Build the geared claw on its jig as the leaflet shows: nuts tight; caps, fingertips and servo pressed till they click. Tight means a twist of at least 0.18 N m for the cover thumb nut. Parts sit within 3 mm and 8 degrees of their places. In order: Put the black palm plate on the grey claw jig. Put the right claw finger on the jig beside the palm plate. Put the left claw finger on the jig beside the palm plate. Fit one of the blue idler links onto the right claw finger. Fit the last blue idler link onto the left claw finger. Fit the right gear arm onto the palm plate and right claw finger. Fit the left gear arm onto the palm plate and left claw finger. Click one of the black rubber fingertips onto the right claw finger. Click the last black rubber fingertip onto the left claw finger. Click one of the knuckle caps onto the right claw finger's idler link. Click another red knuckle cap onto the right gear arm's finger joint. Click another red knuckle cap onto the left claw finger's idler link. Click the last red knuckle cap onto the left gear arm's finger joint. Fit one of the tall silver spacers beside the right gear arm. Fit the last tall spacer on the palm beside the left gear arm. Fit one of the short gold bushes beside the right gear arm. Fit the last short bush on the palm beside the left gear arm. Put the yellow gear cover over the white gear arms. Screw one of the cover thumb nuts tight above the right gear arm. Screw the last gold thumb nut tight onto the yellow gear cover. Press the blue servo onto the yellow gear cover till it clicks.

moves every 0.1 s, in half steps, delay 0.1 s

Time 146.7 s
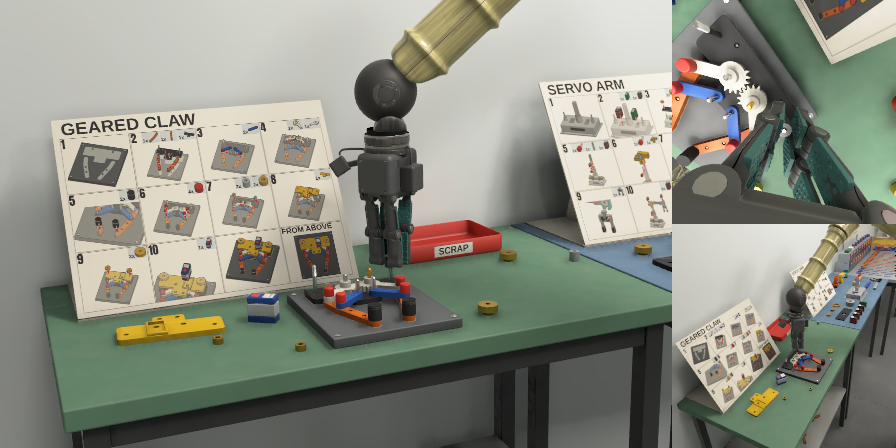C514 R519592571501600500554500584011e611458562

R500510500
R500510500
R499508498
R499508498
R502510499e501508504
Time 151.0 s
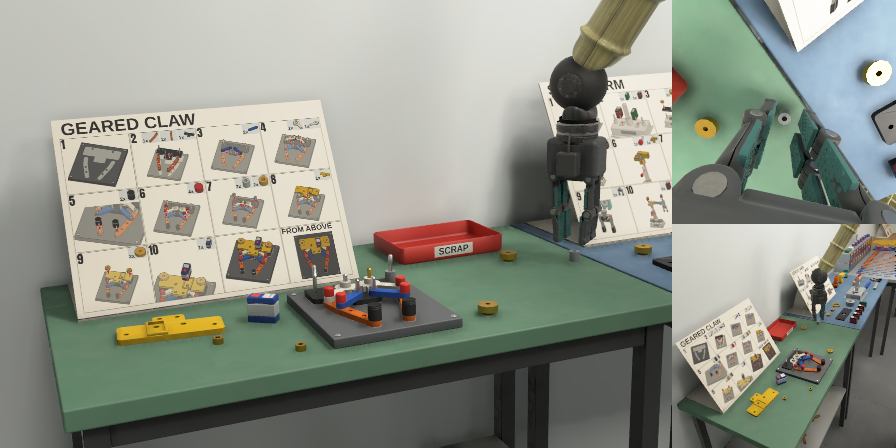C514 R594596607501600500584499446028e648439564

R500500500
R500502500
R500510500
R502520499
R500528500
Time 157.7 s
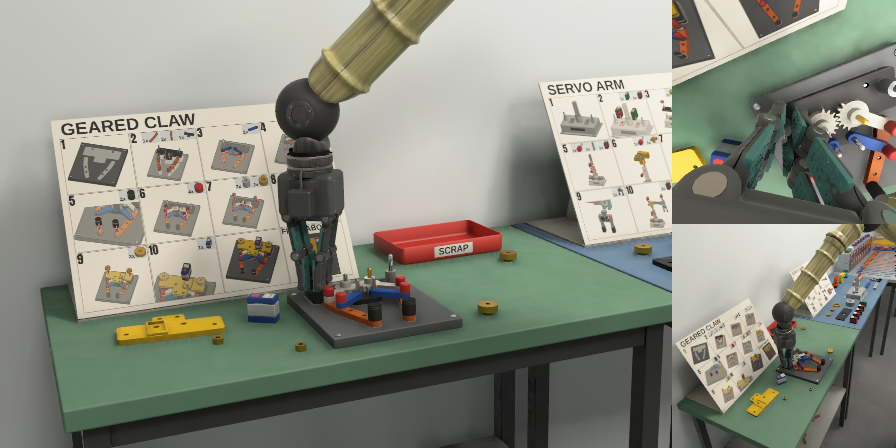C514 R492597561501600500595499469009e580462537

R502508499
hold
hold
R500502500
R500500500500500500512
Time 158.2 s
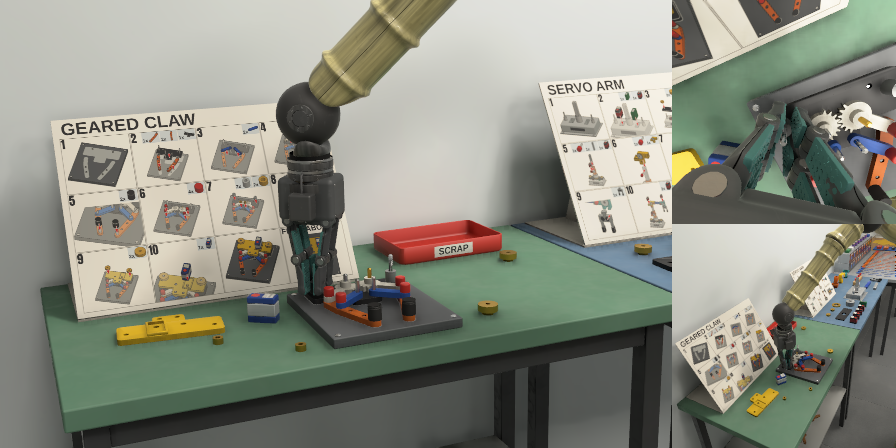C514 R492598561501600500595499469009e580462537

hold
hold
hold
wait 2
R502476499
R502454499
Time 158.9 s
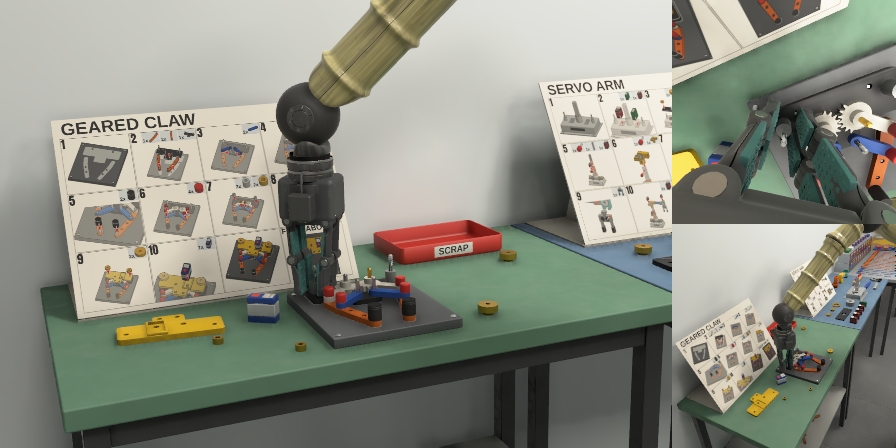C514 R492597561501600500595499469022e580462537

R499436498e521466498
R499436496499496498505
R496454481499478498500
R493478458500458500500
R490496439500438500500
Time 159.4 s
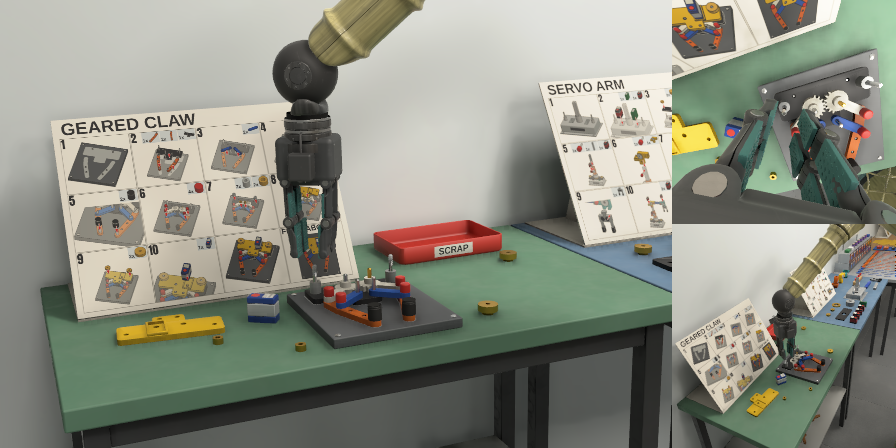C514 R491583558501600500598499481027e585454536

R489506423500424500500e501506504
R489516416500416500500e496514508
R487522414500412500500e492518506
R486526415500412500500e487524506
R489530420497418499500
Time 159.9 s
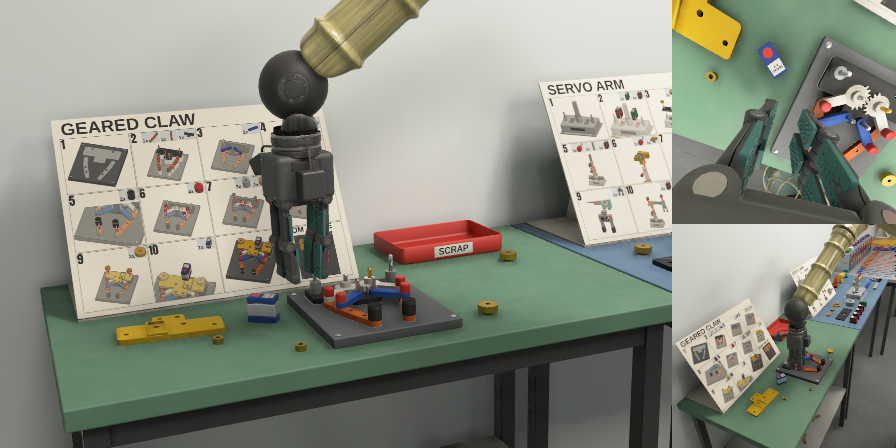C514 R488588535501600501580499560027e583457537

R491528434497430499500
R492526450500444500500
R495522465500458500500
R498520479498472501500
R500514493498486501500
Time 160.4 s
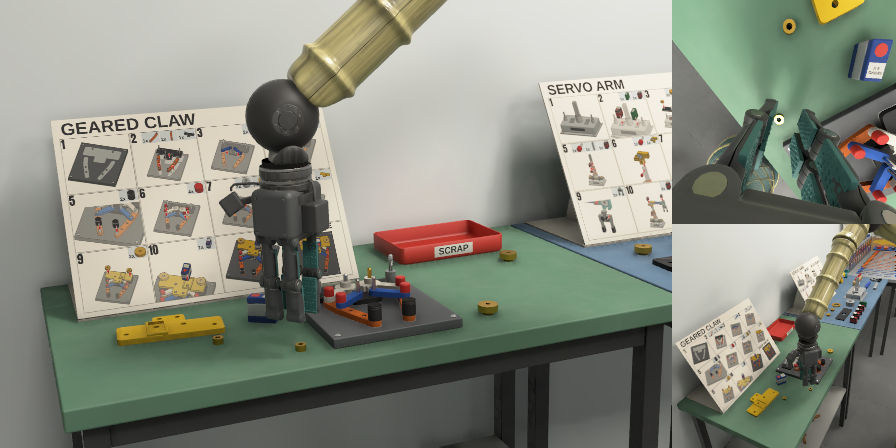C514 R486594523501600500544499590027e580462537

R501508497
R499502498
hold
hold
hold
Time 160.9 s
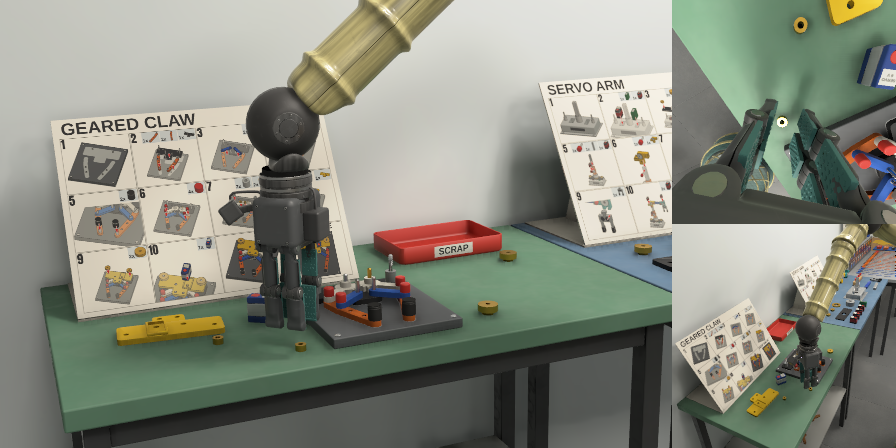C514 R486595522501600499540500592027e579464537

R500516500e496514505
R500530500e491522504
R500534500e488520501
R499528498e490516500
R499518498e493514500
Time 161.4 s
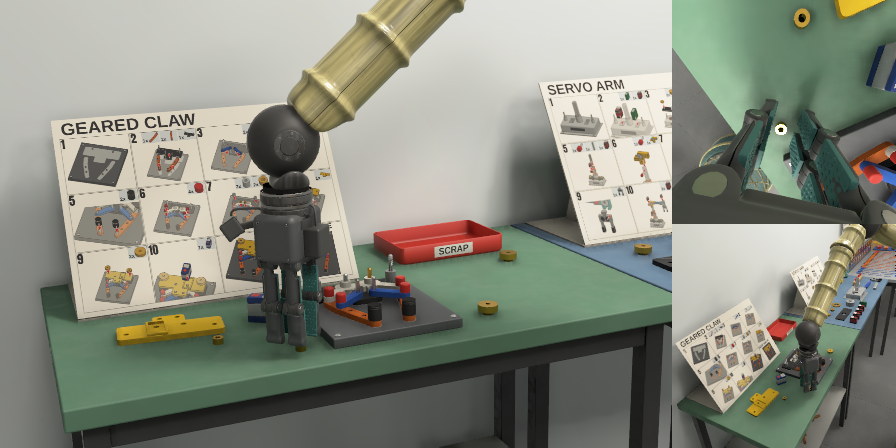C514 R486601522501600499540500591027e578467538

R500510500
hold
R502502499
R500500500500500500473
R500500500
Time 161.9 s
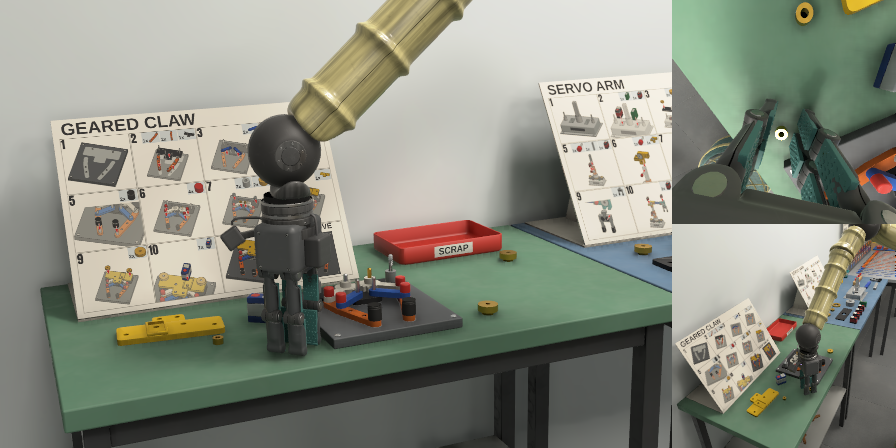C514 R486604522501600499540500591026e577469538

hold
hold
hold
hold
R500476500
R502452503500498500500
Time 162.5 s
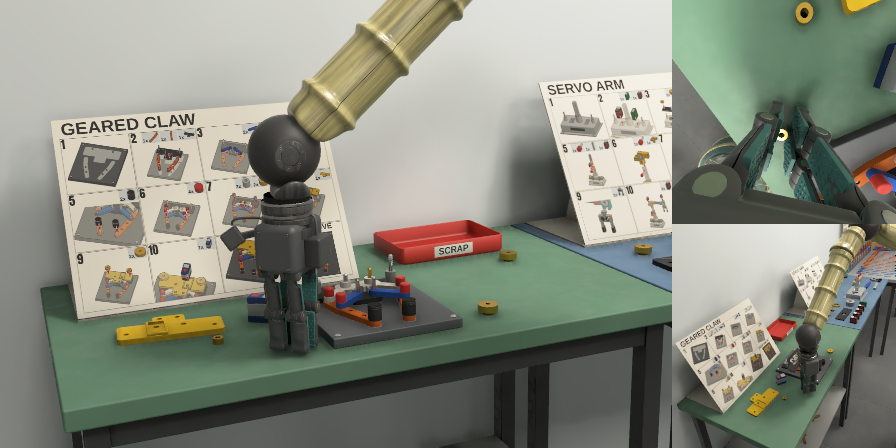C514 R486603522501600499540500591013e577469538

R514442517500486500500
R528450537500470500500e545478537
R543458563500456500500e563486561
R557460580500446500500e577490574
R564464587500442500500e583496576
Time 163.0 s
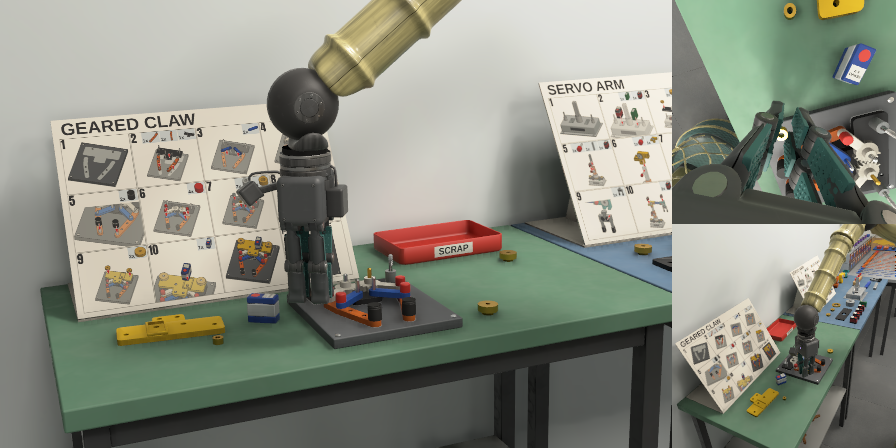C514 R493590533500600500516500599013e587462545

R566472590502444499500e585500571
R557484580501452497500
R546496563499460498500
R530506545500470500500
R518514526502480499500
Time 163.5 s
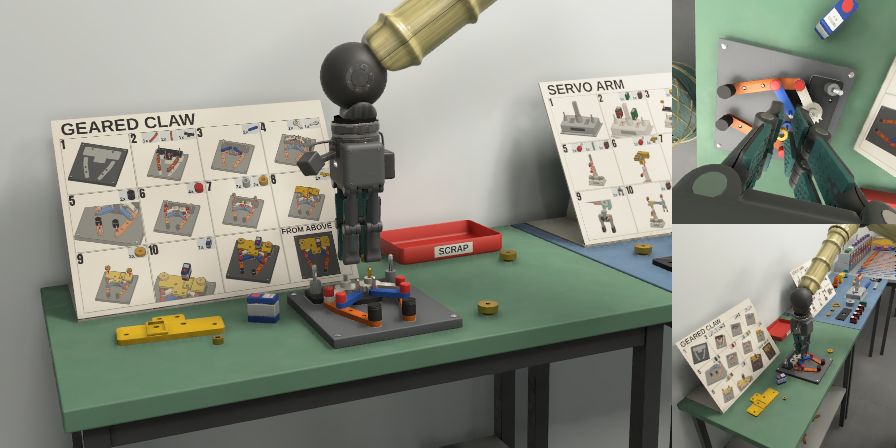C514 R509585554500600499468501595013e610463564

R508522512502490499500
R502528503
R502522499e496514505
R501512497
hold
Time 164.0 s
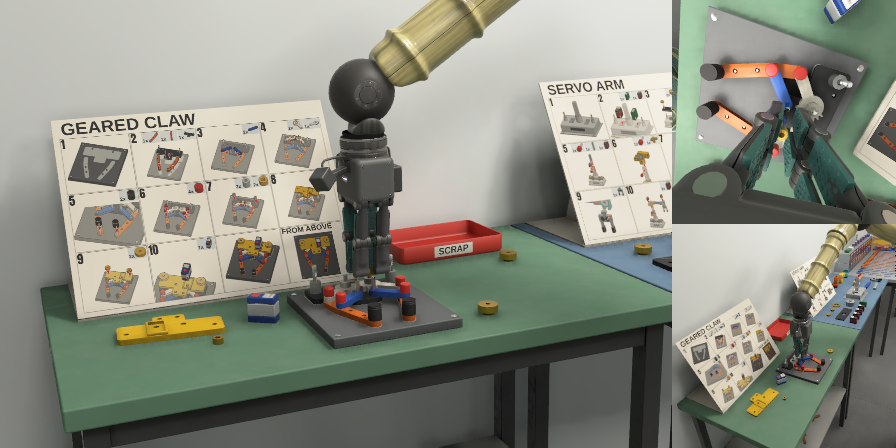C514 R510591556501600500464501593013e609466566

hold
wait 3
R499502498
R498504497
R498506497
R499508498
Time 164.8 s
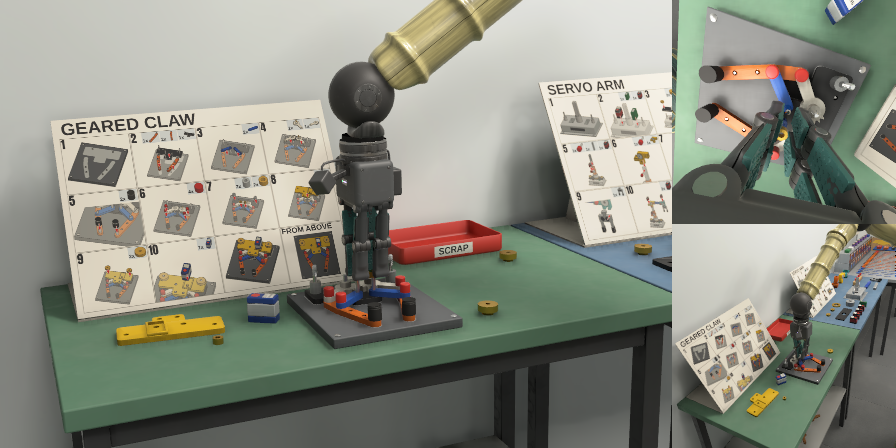C514 R510592555501600500464501593013e609467566

R500510500
R500510500
R502510499
R502510499
R500510500
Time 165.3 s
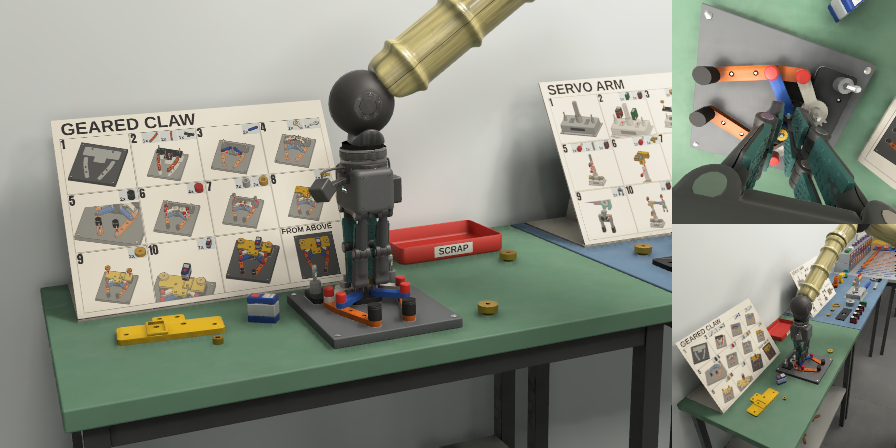C514 R510594555501600500464501593013e608468566

R500510500
R500510500
R500508500
R500506500
hold
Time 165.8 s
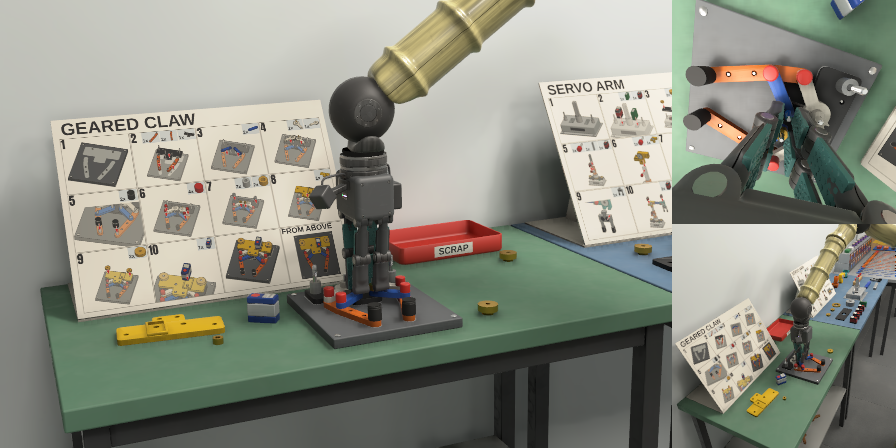C514 R510596555501600500464500593013e607469566

R500500500
hold
hold
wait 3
R500500500500500500510
R500500500500500500505
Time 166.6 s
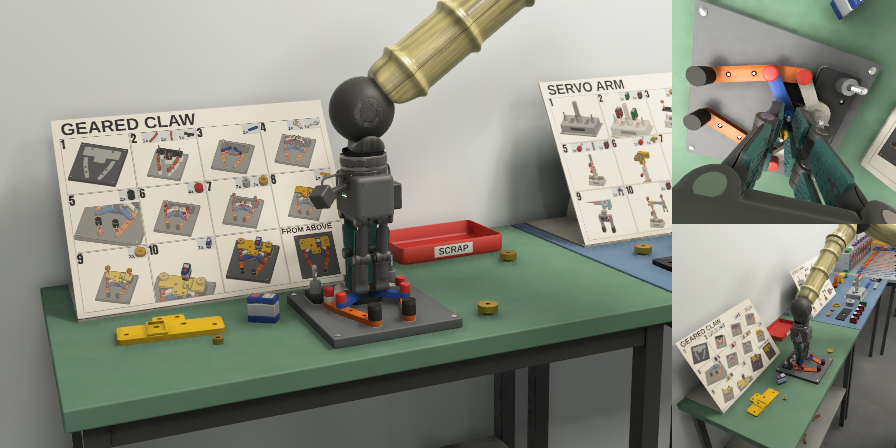C514 R510596555501600500464501593013e607469566

hold
hold
hold
hold
R499484498
R501468497
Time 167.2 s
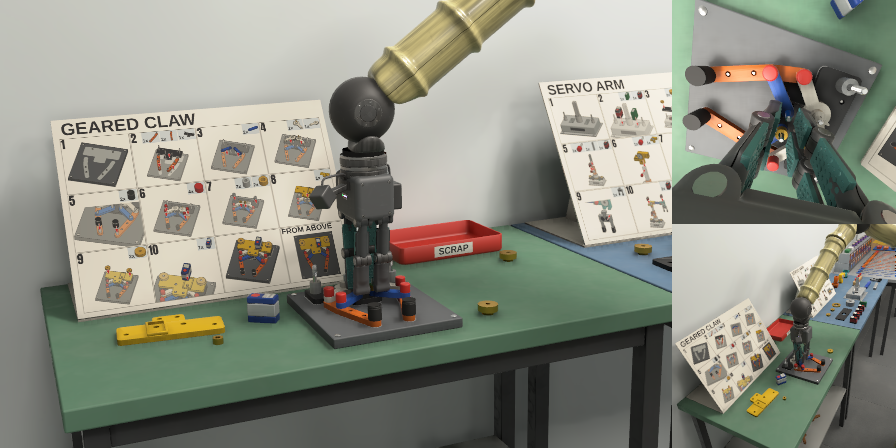C514 R510596555501600500464501593018e607469566

R502458499
R498454497500500500504
R477458487
R450468473500502500500e468498478
R421482459500504500500e440512466
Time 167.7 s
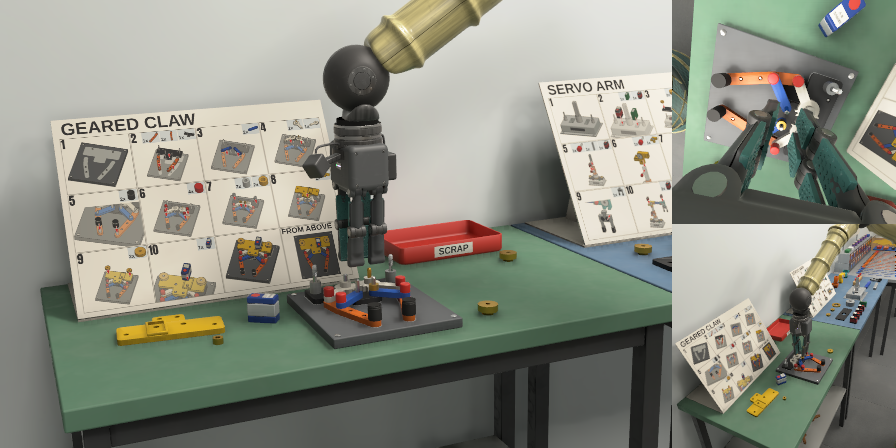C514 R504584553500600500464500593022e606464562

R402494448500506500500e418526454
R390506442500506500500e407538445
R386514440500506500500e403548440
R387522441500506500500e406554436
R394528444501506502500e412558434
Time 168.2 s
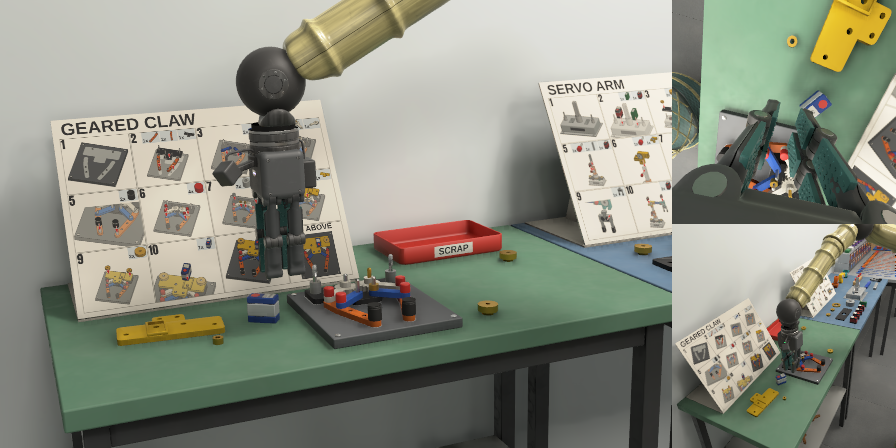C514 R478585539502600499469501595022e587472551

R411532452501506502500e426558441
R432534464501504502500e447552454
R457532479
R475528488501502502500
R489518498
